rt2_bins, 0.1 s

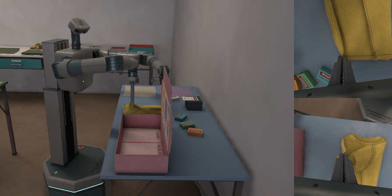R 506 -66 99, 7 -26 -96, -26 93 -27, 2. L 737 8 53, 17 -24 -96, -24 93 -27, 3. Base. Camera 1037 -1705 752, -23 91 -34, 97 26 3

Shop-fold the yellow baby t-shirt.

0 126 135 126 123 128 128 247 128 131 128 124 127 127 255 128 128 128
